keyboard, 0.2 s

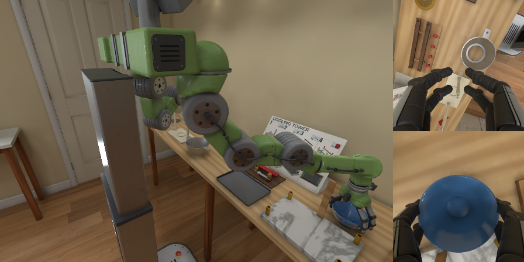R 629 623 560, 17 98 5, 28 0 -96, 117, tips 19 -68 147, 18 65 148, -18 64 148, -18 -62 148. L 42 356 1218, 7 100 1, -60 5 -80, 21, tips 18 19 147, 18 -19 147, -18 -19 147, -18 19 147. Base. Camera 668, 0 41 91, 100 -1 0

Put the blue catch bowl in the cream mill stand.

R> a1 r23 w4 x15 L> d1
